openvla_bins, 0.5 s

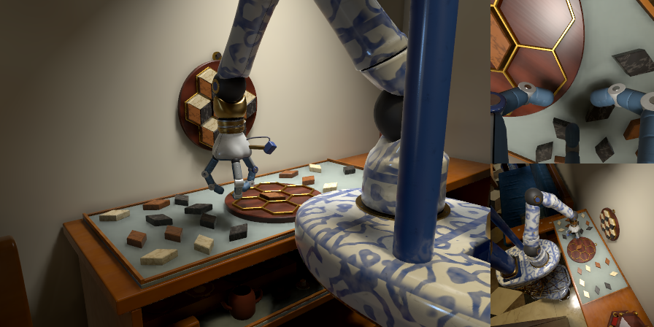R -27 72 944, 3 97 25, -73 19 -65, 47, tips 0 -32 133, 27 16 133, -27 16 133. Base. Camera 374, -3 -97 -25

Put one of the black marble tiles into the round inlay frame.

87 150 103 130 177 140 84 128 128 128 128 128 128 128 128 128 128 128 128
